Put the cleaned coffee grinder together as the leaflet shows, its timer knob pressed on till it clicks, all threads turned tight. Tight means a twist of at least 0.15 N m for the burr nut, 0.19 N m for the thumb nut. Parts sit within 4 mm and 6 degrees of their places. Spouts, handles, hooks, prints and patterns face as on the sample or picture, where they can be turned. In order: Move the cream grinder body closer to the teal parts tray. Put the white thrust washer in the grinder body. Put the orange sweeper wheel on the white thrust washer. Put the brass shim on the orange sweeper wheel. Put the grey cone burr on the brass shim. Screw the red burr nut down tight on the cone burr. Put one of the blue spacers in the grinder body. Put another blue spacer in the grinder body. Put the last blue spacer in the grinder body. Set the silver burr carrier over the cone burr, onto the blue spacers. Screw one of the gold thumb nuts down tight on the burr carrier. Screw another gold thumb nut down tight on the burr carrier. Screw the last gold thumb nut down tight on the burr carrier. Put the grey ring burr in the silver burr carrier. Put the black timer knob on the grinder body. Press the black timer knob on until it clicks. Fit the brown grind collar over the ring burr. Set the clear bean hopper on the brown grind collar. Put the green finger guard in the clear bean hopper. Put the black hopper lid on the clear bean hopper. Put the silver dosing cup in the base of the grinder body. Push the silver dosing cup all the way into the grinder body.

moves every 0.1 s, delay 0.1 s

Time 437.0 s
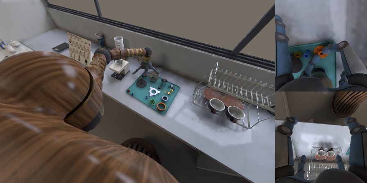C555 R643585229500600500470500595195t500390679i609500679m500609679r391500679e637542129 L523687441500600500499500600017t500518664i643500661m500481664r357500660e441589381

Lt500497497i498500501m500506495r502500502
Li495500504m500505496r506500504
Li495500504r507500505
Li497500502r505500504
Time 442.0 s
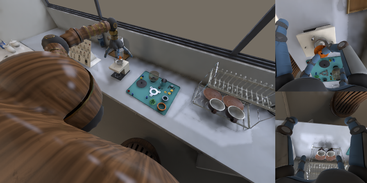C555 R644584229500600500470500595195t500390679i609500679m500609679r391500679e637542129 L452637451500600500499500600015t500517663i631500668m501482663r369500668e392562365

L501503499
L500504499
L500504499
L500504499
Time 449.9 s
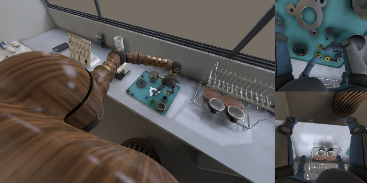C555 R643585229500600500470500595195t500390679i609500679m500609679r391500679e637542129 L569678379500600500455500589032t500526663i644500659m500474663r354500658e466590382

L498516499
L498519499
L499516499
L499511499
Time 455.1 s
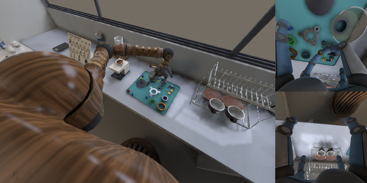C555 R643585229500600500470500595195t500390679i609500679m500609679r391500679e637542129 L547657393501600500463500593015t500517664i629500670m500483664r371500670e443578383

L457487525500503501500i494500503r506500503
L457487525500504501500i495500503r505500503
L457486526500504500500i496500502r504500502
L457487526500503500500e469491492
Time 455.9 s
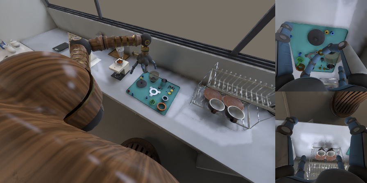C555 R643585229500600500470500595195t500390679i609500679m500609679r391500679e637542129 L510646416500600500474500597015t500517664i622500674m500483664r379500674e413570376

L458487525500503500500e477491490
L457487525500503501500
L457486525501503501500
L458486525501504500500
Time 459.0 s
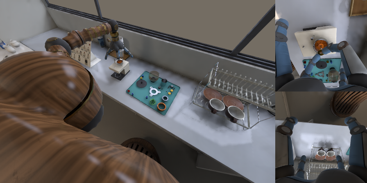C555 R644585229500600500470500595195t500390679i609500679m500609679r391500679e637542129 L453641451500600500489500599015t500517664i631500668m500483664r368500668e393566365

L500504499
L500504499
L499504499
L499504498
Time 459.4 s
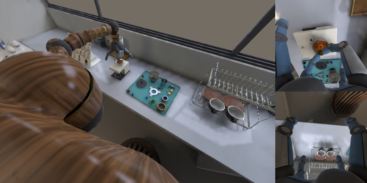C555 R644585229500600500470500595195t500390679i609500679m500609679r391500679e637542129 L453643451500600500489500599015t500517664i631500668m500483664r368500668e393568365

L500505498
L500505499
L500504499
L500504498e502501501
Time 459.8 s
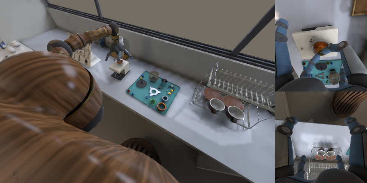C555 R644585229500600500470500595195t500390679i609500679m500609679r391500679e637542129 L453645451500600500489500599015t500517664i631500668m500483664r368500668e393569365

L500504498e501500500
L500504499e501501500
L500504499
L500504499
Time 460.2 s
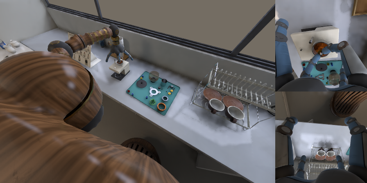C555 R644585229500600500470500595195t500390679i609500679m500609679r391500679e637542129 L453648451500600500489500599015t500517664i631500668m500483664r368500668e394570365

L500504499
L500504499
L500504499
L500504499
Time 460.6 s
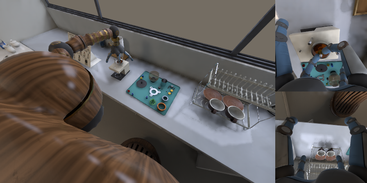C555 R644585229500600500470500595195t500390679i609500679m500609679r391500679e637542129 L453650451500600500489500599015t500517664i631500668m500483664r368500668e394571365

L500503498
hold
hold
L500499499
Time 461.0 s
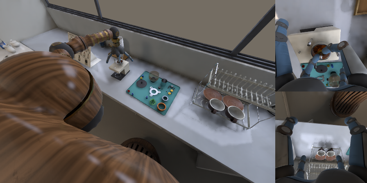C555 R644585229500600500470500595195t500390679i609500679m500609679r391500679e637542129 L453651451500600500489500599015t500517664i631500668m500483664r368500668e394572365

hold
Lt500498499m499502499
Lt500501500m500501500
Lm500499500
Lt500502500m500498500
Lt500503500m500497500
Lt500504500m500496500
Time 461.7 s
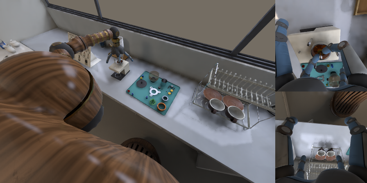C555 R644585229500600500470500595195t500390679i609500679m500609679r391500679e637542129 L453651451500600500489500599018t500519664i631500668m500482664r368500668e394572365

Lm500496500
Lt500503500m500496500
L499496499t500502501
L499491499
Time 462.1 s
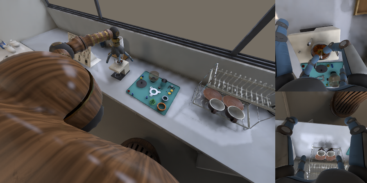C555 R644585229500600500470500595195t500390679i609500679m500609679r391500679e637542129 L453651451500600500489500599026t500523664i631500668m500478663r368500668e394572365

L501483498t500506500i507500496m500494500r494500496
L504475497t500509499i510500493m500491500r490500493e502486503
L511467495500501500500t500507499i511500492r490500492e503481503
L521461490500503500500i508500494m500496500r493500494e506480505
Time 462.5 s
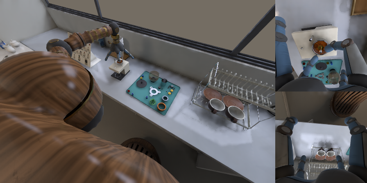C555 R644584229500600500470500595195t500390679i609500679m500609679r391500679e638542129 L455640450500600500489500599041t500531663i640500662m500470663r359500662e394566365

L532463485500504500500i505500496r495500496e509482507
L541474481499506500500i502500498e513487508
L547485480499508500500e519494512
L550494480500509500500i502500498r500500499e520498512
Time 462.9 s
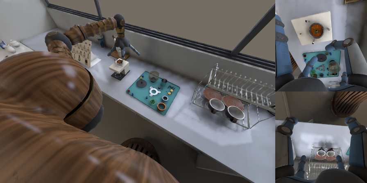C555 R644585230500600500470500595195t500390679i609500679m500609679r391500679e637542129 L472629443500600500499500600043t500532663i643500660m500469663r354500658e398560369

L550500479500509500500i504500496e523499513
L549502478499509499500r499500499e525503514
L550503478499508499500e526505513
L549503478500508499500e529502514
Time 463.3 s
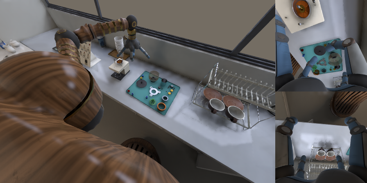C555 R644585229500600500470500595195t500390679i609500679m500609679r391500679e637542129 L495630434500600500512500599043t500532663i643500660m500469663r354500657e409560374

L549504478500509500500e532503514
L550502479500509500500e535503514
L550504478500509499500e535504513
L549504478500509499500e536504512
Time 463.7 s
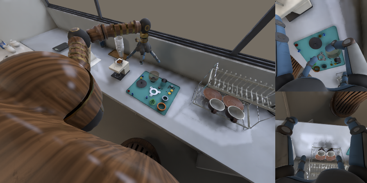C555 R643585229500600500470500595195t500390679i609500679m500609679r391500679e637542129 L517632424499600500526500597043t500532663i643500660m500469663r354500657e423561380

L549504478500508499500e538503511
L549504479500508499500
L549503479500509500500
L549503479500509500500e545502507
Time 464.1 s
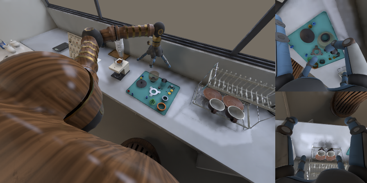C555 R643585229500600500470500595195t500390679i609500679m500609679r391500679e637542129 L540633415499600500538500592043t500532663i643500660m500469663r354500657e440562384

L549503479500508499500e545501505
Re503501503 L548503479500508499500e544504503
L548504479500509499500e546504501
L548507479500509499500e547506498
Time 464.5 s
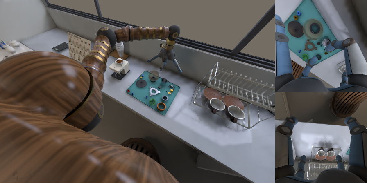C555 R643584229500600500470500595195t500390679i609500679m500609679r391500679e637542129 L562634406499600500550500586043t500532663i643500660m500469663r354500657e460562386

L546513479500508499500e546510497
L543521481501508499500e544512494
L536532484501509499500e538520493
L530538487500509499500e534520492
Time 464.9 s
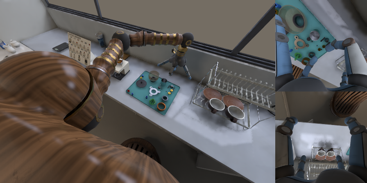C555 R643585229500600500470500595195t500390679i609500679m500609679r391500679e636543129 L582645398499600500561500579043t500532663i643500660m500469663r354500657e478569383

L520548491500508499500
L512550495501507499500
L504549497501505499500e511527493
L500544499501503499500e507523494
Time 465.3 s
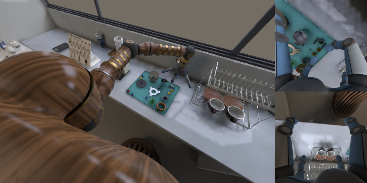C555 R643585229500600500470500595195t500390679i609500679m500609679r391500679e636542129 L589667394499600500570501572043t500532663i643500660m500469663r354500657e487580380

L498534500e504518495
L498521500
L498509500500500499500
L498503499
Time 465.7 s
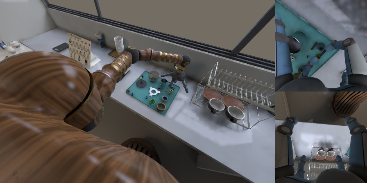C555 R643585229500600500470500595195t500390679i609500679m500609679r391500679e636543129 L589678395500600500570500571043t500532663i643500660m500469663r354500657e488585379

hold
hold
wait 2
L497499501
hold
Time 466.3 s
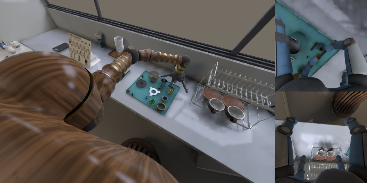C555 R643585229500600500470500595195t500390679i609500679m500609679r391500679e636543129 L589678395500600500570500571043t500532663i643500660m500469663r354500657e487585379

hold
hold
L499504500
L498510500
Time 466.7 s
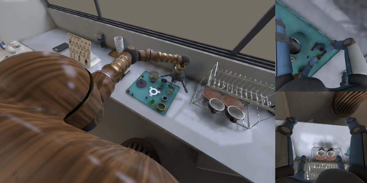C555 R643585229500600500470500595195t500390679i609500679m500609679r391500679e637543129 L588678395500600500570500571043t500532663i643500660m500469663r354500657e487586379

L498516500
L498519500
L498516500
L499510500
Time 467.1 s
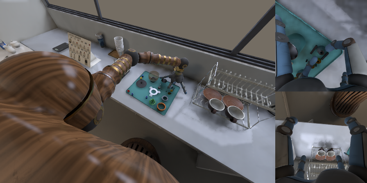C555 R643585229500600500470500595195t500390679i609500679m500609679r391500679e636543129 L588685395500600500570500571043t500532663i643500660m500469663r354500657e488590377

L499507499
L498506499i503500498
L498504499
Li502500498
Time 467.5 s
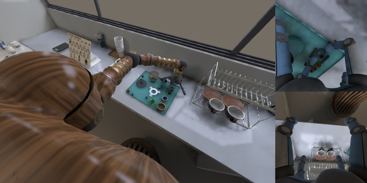C555 R643585229500600500470500595195t500390679i609500679m500609679r391500679e636543129 L588689395500600500571500571043t500531663i645500659m500469663r354500657e488592377

hold
hold
Lt500495500m500506499
hold
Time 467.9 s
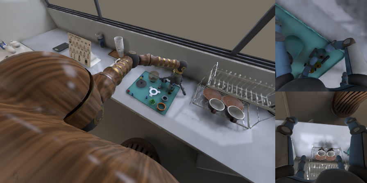C555 R643585229500600500470500595195t500390679i609500679m500609679r391500679e637543129 L588689395500600500570500571040t500530662i646500657m500470663r354500657e488592377

Lt500495501m500505500
L498499500t500496500m500505500
Lt500501500m500501500
Lt500498498i497500503m500505497r503500503
Lt500495496i493500506m500509493r507500506
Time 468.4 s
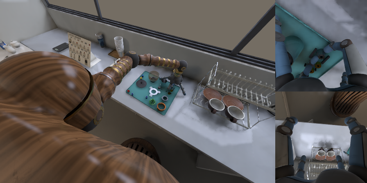C555 R643585229500600500470500595195t500390679i609500679m500609679r391500679e637543129 L588689395500600500570500571032t500526663i646500657m500475663r354500657e488592377

L499500500t500493495i493500506m500511492r507500506
Lt500495497i492500506m500508495r508500506
Lt500494497i492500506m500509495r508500506
Li492500506r508500506
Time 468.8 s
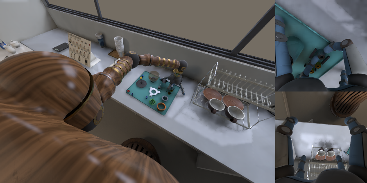C555 R643585229500600500470500595195t500390679i609500679m500609679r391500679e637543129 L588689395500600500570500571030t500525662i638500664m500476662r363500665e488592377

L499500499i492500506r508500505
Lt500494496i492500505m500510494r508500505
Lt500493496i492500505m500511494r508500505
Li492500505r508500505
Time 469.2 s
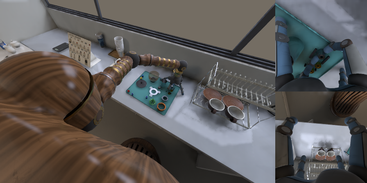C555 R643585229500600500470500595195t500390679i609500679m500609679r391500679e637543129 L588689395500600500570500571029t500525662i635500666m500476662r370500670e489592377

Li492500505r508500505
Lt500493496i492500505m501512493
L498500500
hold
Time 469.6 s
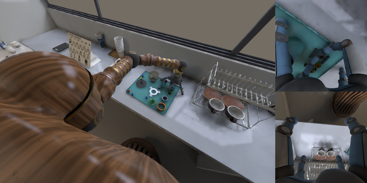C555 R643585229500600500470500595195t500390679i609500679m500609679r391500679e637543129 L588689395500600500570500571029t500525662i634500667m500476663r372500671e488592377

hold
Lt500492495i492500505r505500503
hold
hold
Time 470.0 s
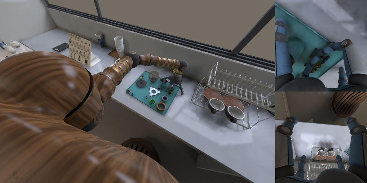C555 R643585229500600500470500595195t500390679i609500679m500609679r391500679e637543129 L588689395500600500570500571029t500524662i633500667m500476663r373500672e488592377

L499498499
L499495499
L499491499i492500505m501512492r503500502
L499487499i492500505r502500501
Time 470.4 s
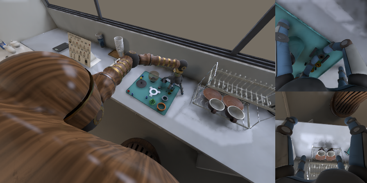C555 R643585229500600500470500595195t500390679i609500679m500609679r391500679e636543129 L588687395500600500570500571029t500524662i627500672m500476663r377500674e488591377

L499485499i491500505
L499486499
hold
L498497500i498500501r501500500
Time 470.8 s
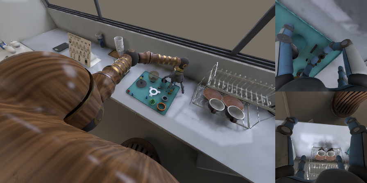C555 R643585229500600500470500595195t500390679i609500679m500609679r391500679e636543129 L588682395500600500570500571029t500524662i618500676m500476663r378500675e487589378

hold
Li498500500r502500501
L499497500i499500500r503500501
L499492500i499500500
L498484500
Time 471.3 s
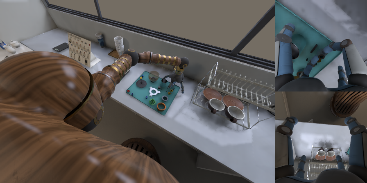C555 R643585229500600500470500595195t500390679i609500679m500609679r391500679e636543129 L588681395500600500570500571029t500524662i616500677m500476663r381500676e487588378

L497472500500499500500r503500501e499485504
L494462501500498500500e496479506
L488455504500496500500e488478507
L482453507499495500500e484476508
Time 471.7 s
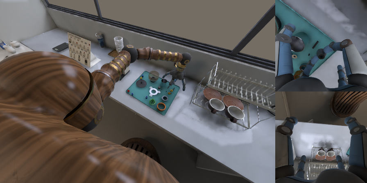C555 R643585229500600500470500595195t500390679i609500679m500609679r391500679e636543129 L586668396500600501569499573029t500524662i616500677m500476663r384500677e482580381

L472456511499494500500
L465462513500494500500
L459470516500495500500
L454479518499495501500e462491504
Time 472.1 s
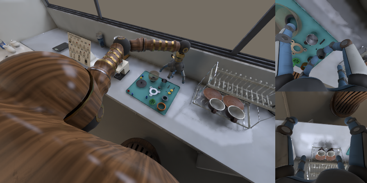C555 R643584229500600500470500595195t500390679i609500679m500609679r391500679e636542129 L574649401501600501562499578029t500524662i616500677m500476663r384500677e468571385

L452486520499494501500e461492502
L451490520499494501500e462493501
L450492519499495500500e459497499
L450492520500495500500e459499497
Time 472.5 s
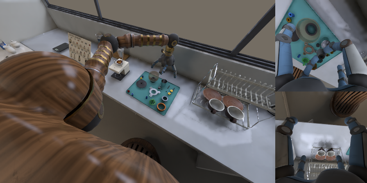C555 R643585229500600500470500595195t500390679i609500679m500609679r391500679e637543129 L553644409500600500555500583029t500524662i616500677m500476663r384500677e448568385

L450491520500494501500e464496496
L450493519499494501500e466494495
L451492520500495500500
L451492520500495500500
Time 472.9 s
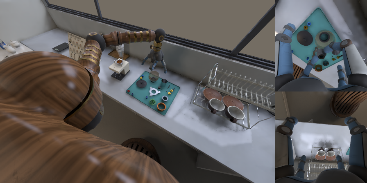C555 R643585229500600500470500595195t500390679i609500679m500609679r391500679e637543129 L532641418500600500548500588029t500524662i616500677m500476663r384500677e431567382

L450492519500494500500e467495491
L450492519500494501500
L451491519500495501500
L451492519500495500500t500493496m502513491e474497490
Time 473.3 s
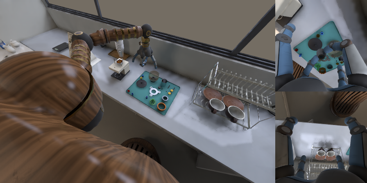C555 R643584229500600500470500595195t500390679i609500679m500609679r391500679e637542129 L510637427500600500540500592029t500524662i616500677m500476663r384500677e416565378

L451493519500494500500e473495488
L451492519500494501500e477496489
L451492519500494501500e480497490
L451493519500494500500e479495489
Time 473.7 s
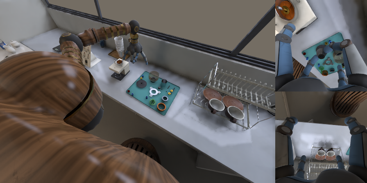C555 R643585229500600500470500595195t500390679i609500679m500609679r391500679e637543129 L488635436500600500532500595029t500525663i616500677m502476663r384500677e404564372

L451492520500495500500
L451494519500495501500
L452498519501495501500m499512491e486498491
L454503518501496501500e488499492
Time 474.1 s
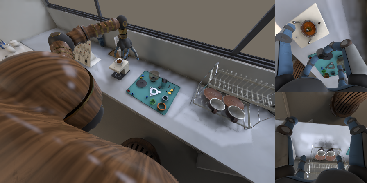C555 R644584229500600500470500595195t500390679i609500679m500609679r391500679e637542129 L467631445500600500524500597029t500525663i616500677m502476663r384500677e396561367

L463509514e493505495
L475515509500499500500e497509498
L487513504
L496509500
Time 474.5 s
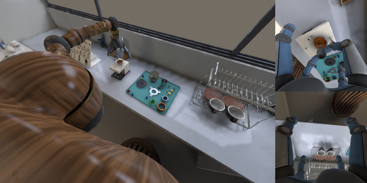C555 R644584229500600500470500595195t500390679i609500679m500609679r391500679e638542129 L452637451500600499521501598029t500525663i616500677m500476663r384500677e393564365

hold
L500500498
hold
hold
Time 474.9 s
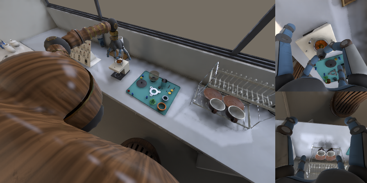C555 R644584229500600500470500595195t500390679i609500679m500609679r391500679e637542129 L452638451500600500521500598029t500525663i616500677m500476663r384500677e393565365

hold
hold
L501498498
L502498498
hold
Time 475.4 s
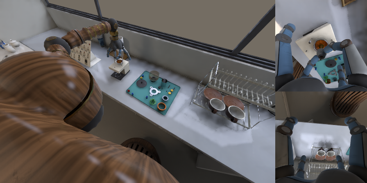C555 R644584229500600500470500595195t500390679i609500679m500609679r391500679e638542129 L452638451500600500521500598029t500525663i616500677m500476663r384500677e393565365

hold
hold
L499500498
L499502498
L499503498
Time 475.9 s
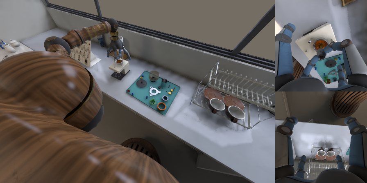C555 R644584229500600500470500595195t500390679i609500679m500609679r391500679e638542129 L452639451500600500521500598029t500525663i616500677m500476663r384500677e393565365

L500504499t500492495m501512493
L500504499
L500504499
L500503499
